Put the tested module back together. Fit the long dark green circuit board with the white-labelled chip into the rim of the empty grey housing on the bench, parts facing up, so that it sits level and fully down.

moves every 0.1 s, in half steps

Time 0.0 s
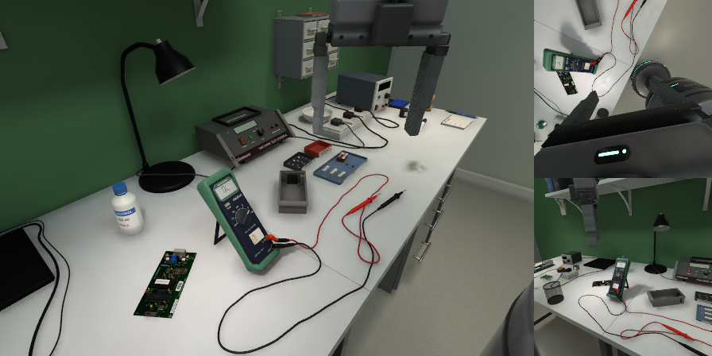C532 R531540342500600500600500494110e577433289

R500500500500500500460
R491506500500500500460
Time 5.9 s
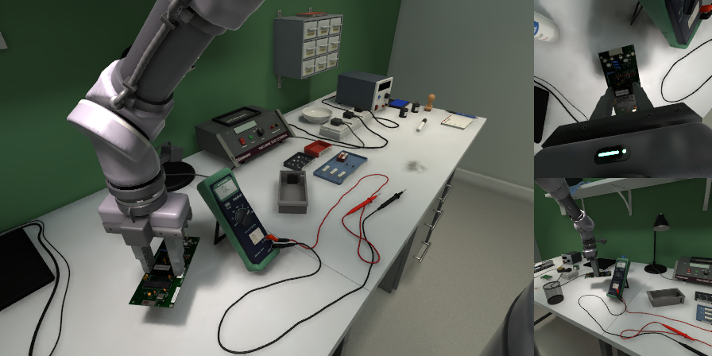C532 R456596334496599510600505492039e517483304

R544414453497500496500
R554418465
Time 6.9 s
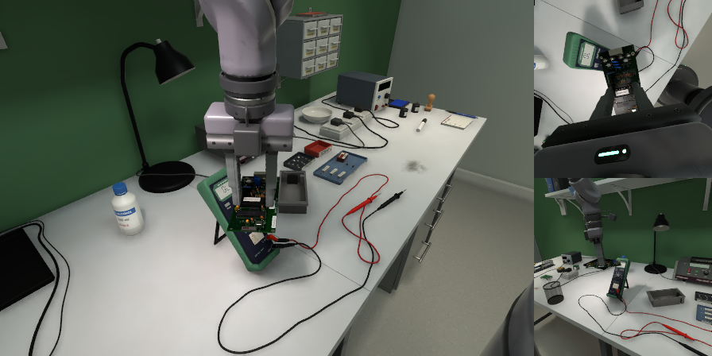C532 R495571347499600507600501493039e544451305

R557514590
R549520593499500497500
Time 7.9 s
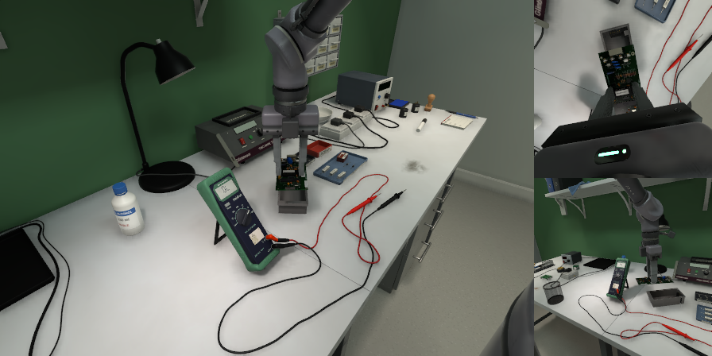C532 R512590398502600505600498494039e547478337

R511550593
R511548584
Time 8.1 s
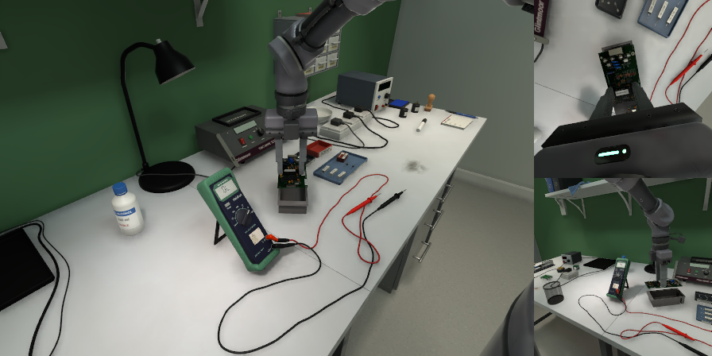C532 R513596408502600505600498494039e548488343

R509544570
R508536551
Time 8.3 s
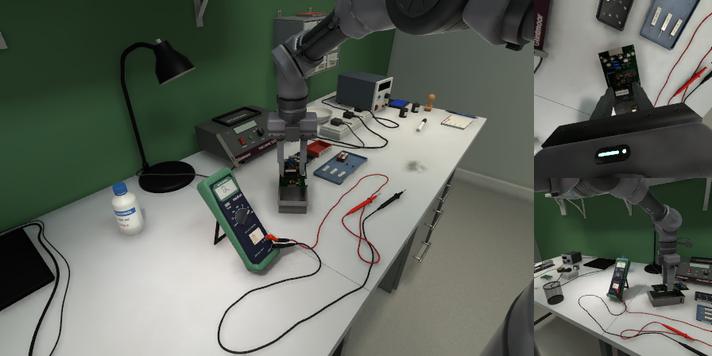C532 R514600415502600505600498494039e548499346

R505528534503500499500
R502516519
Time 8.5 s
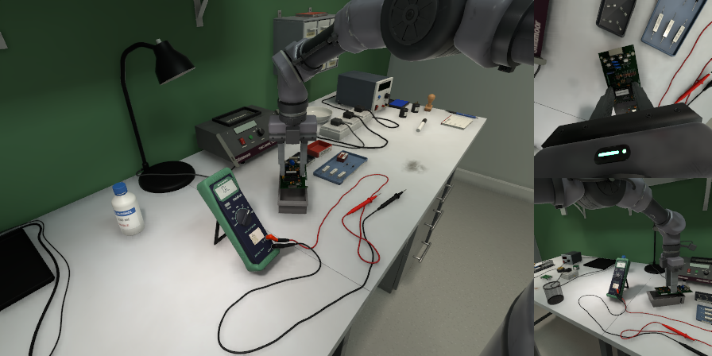C532 R514602417503600506600498494039e549506348

R499508506
R499502502
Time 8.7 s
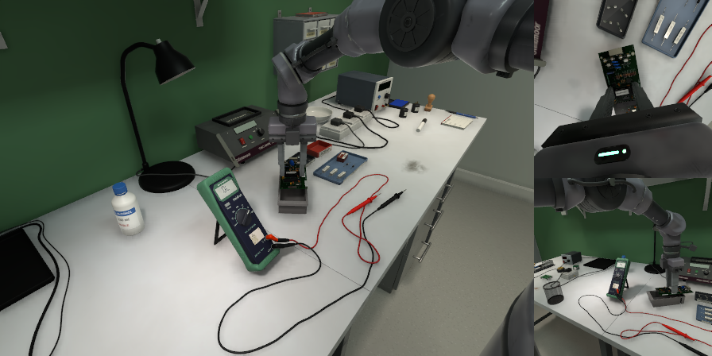C532 R514603418503600506600498494039e549508348

hold
hold
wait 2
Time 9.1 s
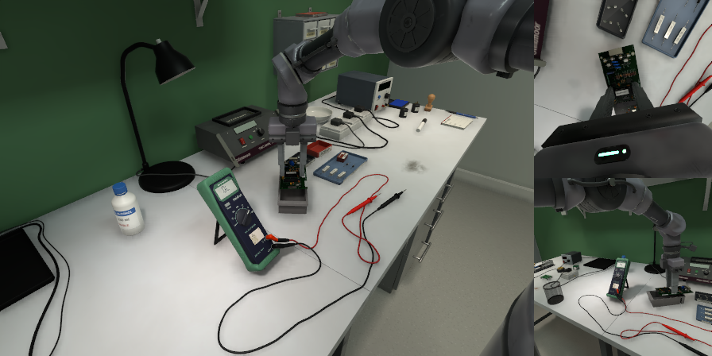C532 R514603418503600506600498494039e549508348

R500498487500500500507
R498500474
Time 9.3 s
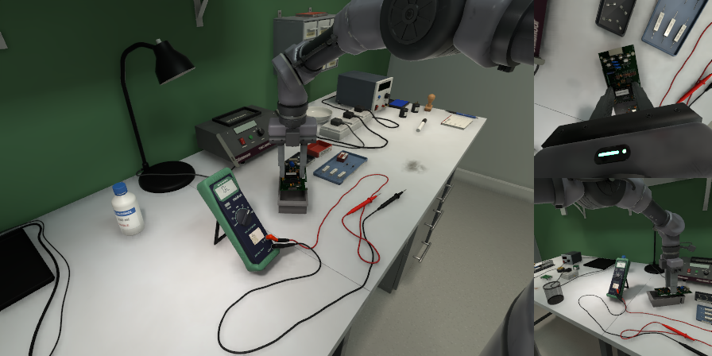C532 R514603417503600506600498494039e549506348

R497498471
R498500477
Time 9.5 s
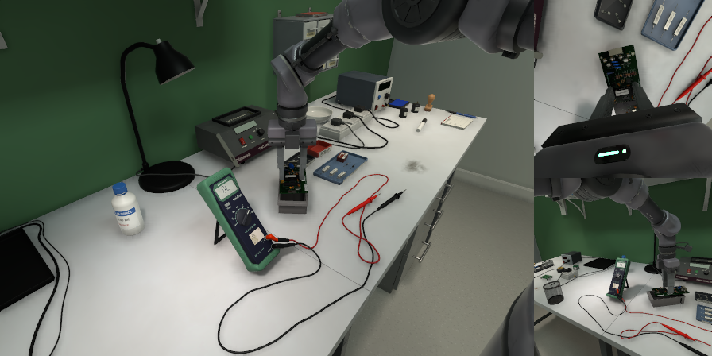C532 R514603413503600507600498494039e548501347

R499502475
R499504472
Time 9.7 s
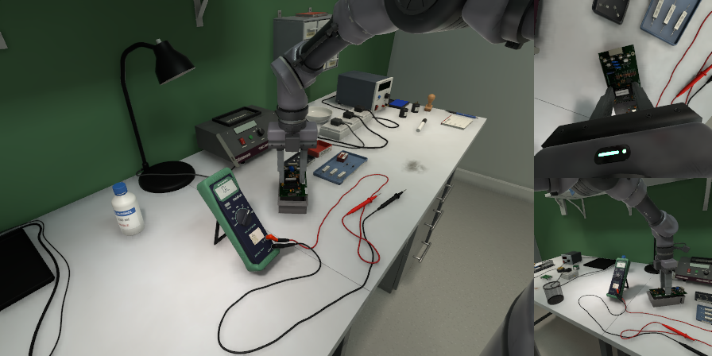C532 R514604410503600506600498494039e548498346

R499506479
R498508490
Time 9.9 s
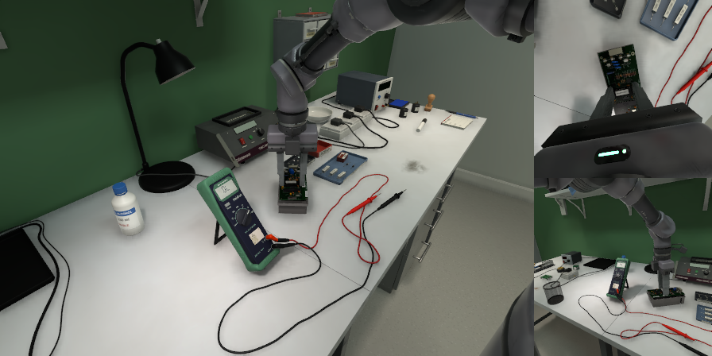C532 R514605409503600506600498494039e547496345

R499508497
R500508500
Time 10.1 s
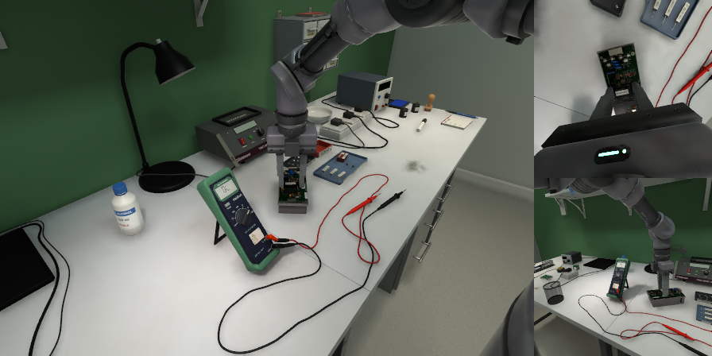C532 R513606408503600506600498494039e547497345

hold
R498502504
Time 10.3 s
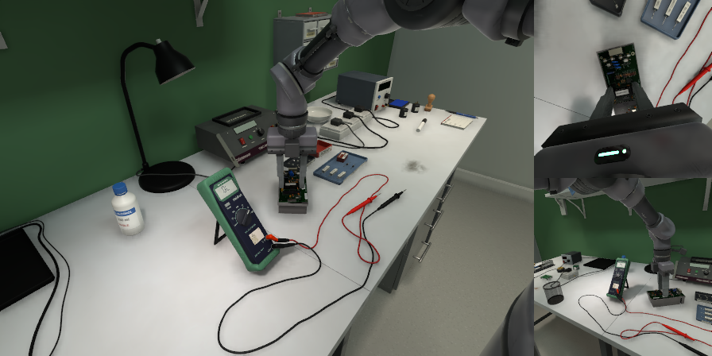C532 R513606408503600506600498494039e547497345

hold
R498500504502500501500
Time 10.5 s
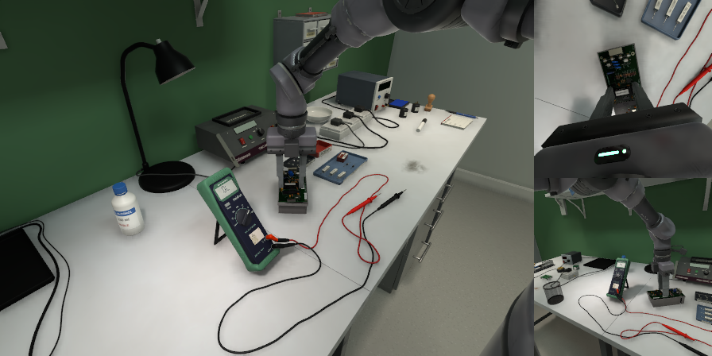C532 R513606409503600506600498494039e547498345

R498502504504500502500
R499504502505500503500
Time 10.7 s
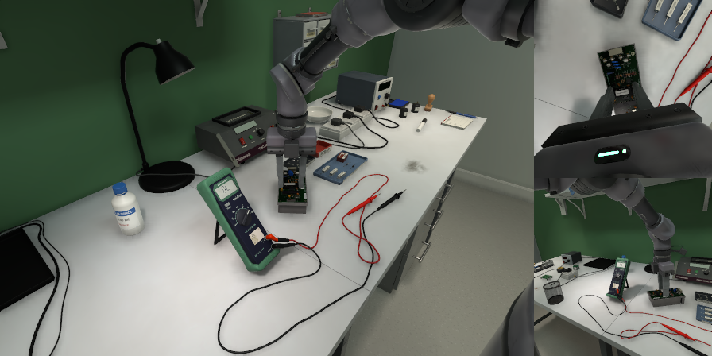C532 R513606409502600507600498494039e547498345

R500504500504500505500
R501502498502500505500
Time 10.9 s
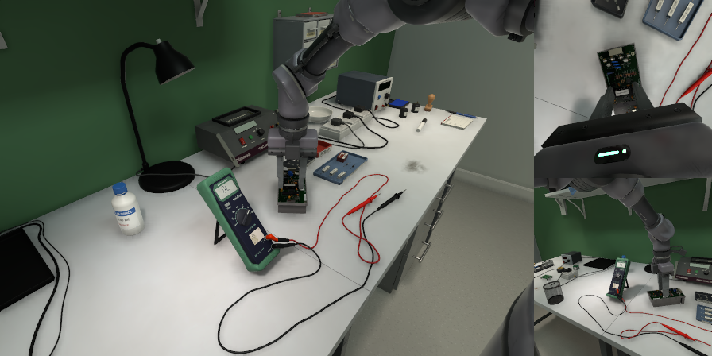C532 R513607409500600509600501494039e547496345

R500502500500500504500
hold
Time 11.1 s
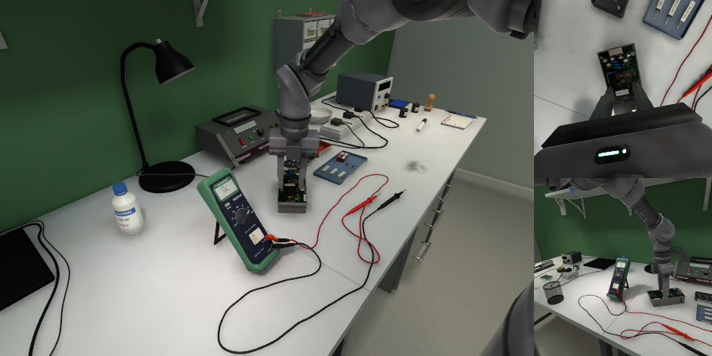C532 R513607409498600509600502494039e548495345

R501502498499500502500
hold
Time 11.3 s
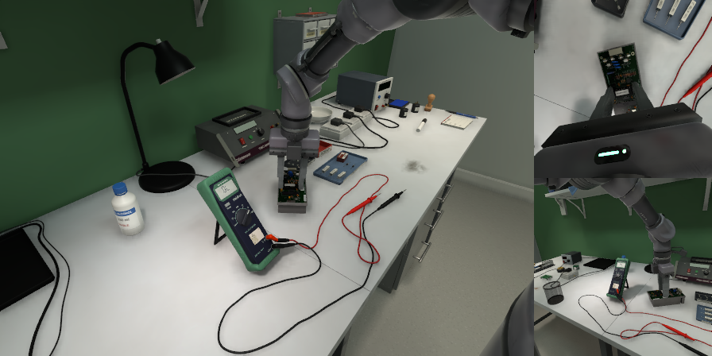C532 R513607409498600509600503494039e548495345

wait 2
R500502500500500500510
R500502500500500500506
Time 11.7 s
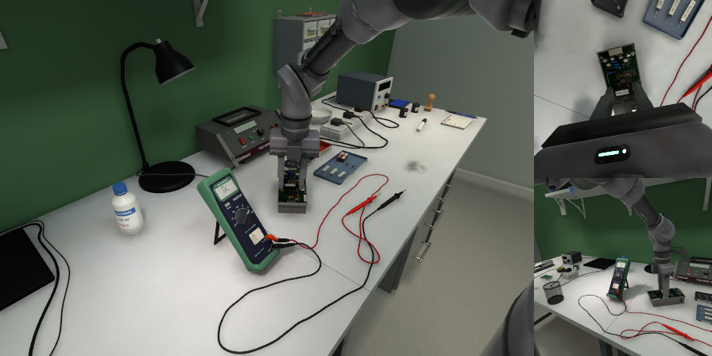C532 R513607409498600509600503494039e548495345

hold
hold
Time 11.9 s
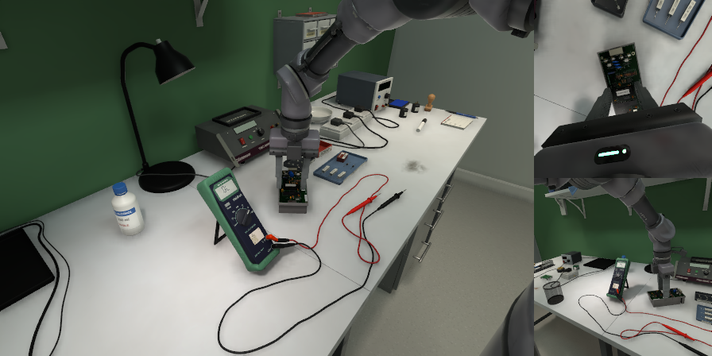C532 R513607409498600509600503494049e548495345

hold
hold
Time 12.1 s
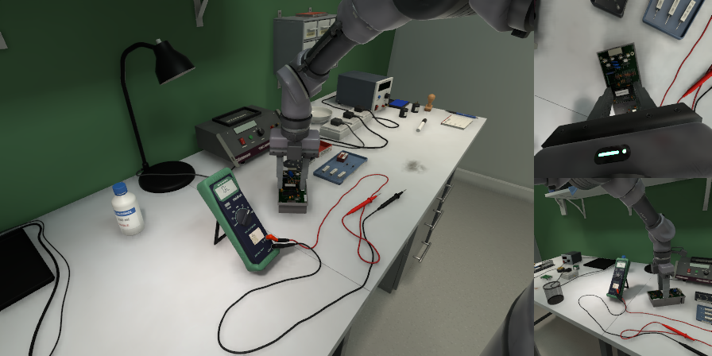C532 R513607409498600509600503494045e548495345

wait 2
R498490499
R498476499
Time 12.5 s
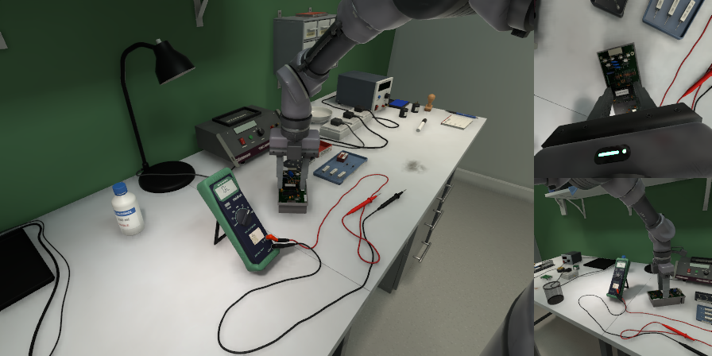C532 R513607409498600509600503494045e548494345

R501458498
R502448496
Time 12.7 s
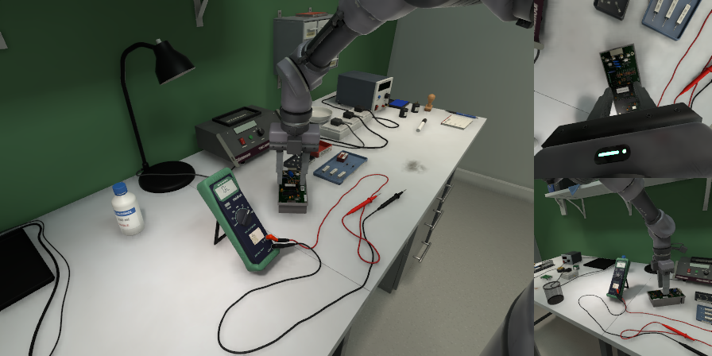C532 R513602409498600509600503494045e549491344

R502444496
R501444494
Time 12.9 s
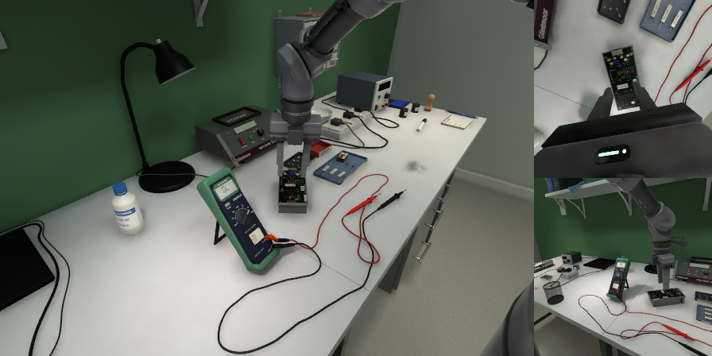C532 R513597408498600510600503494045e550486343

R500456496
R502470496
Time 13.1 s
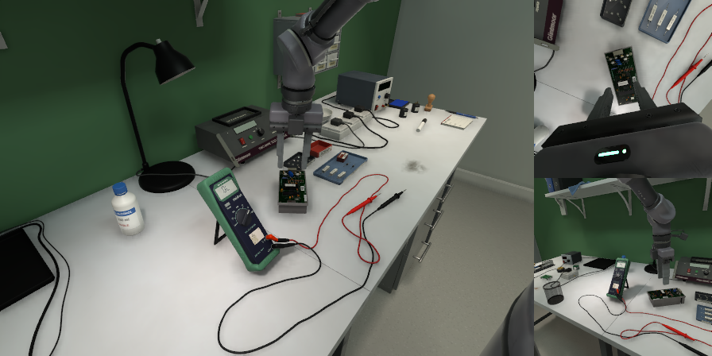C532 R513590408497600510600503494045e550483342

hold
R500496500
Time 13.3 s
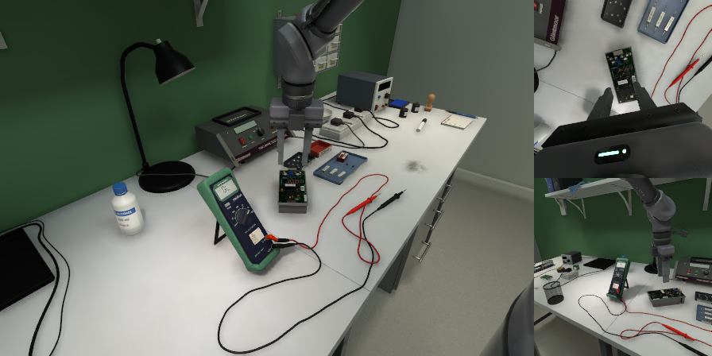C532 R513589408498600509600503494045e550482341

hold
hold
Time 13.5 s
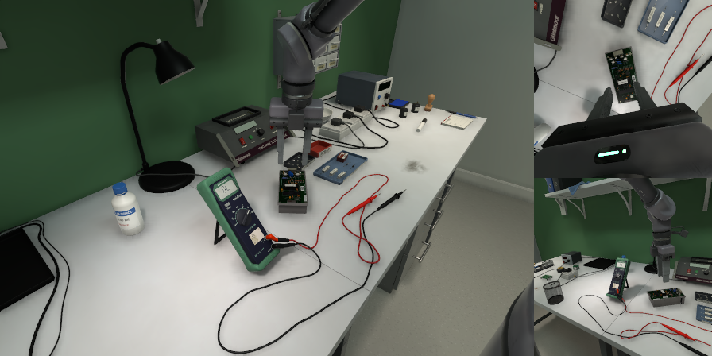C532 R513588408498600509600503494045e550482341

hold
hold
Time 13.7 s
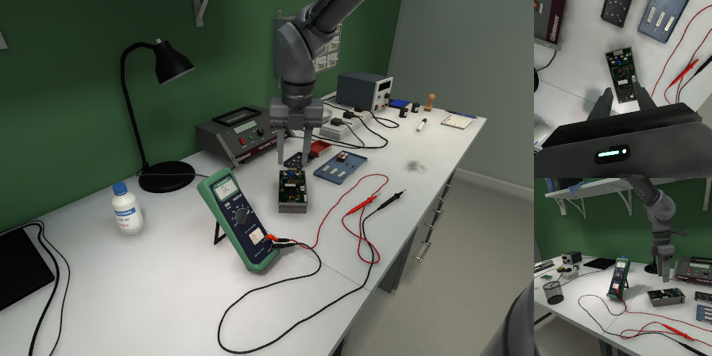C532 R513588408498600509600503494045e550482341

hold
hold
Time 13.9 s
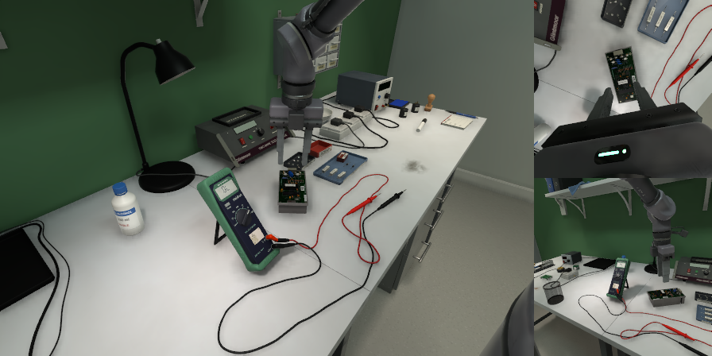C532 R513589408498600509600503494045e550482341

hold
hold
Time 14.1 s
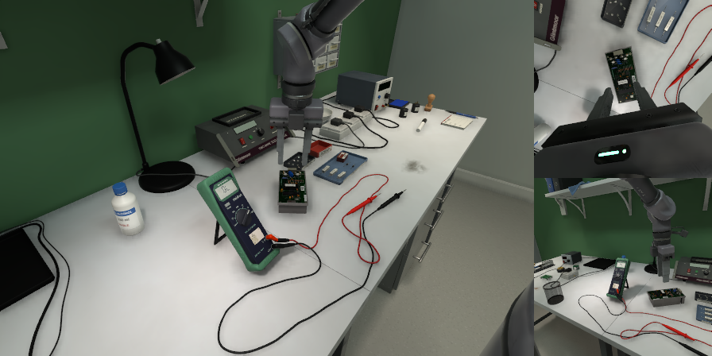C532 R513589408498600509600503494045e550482341

done
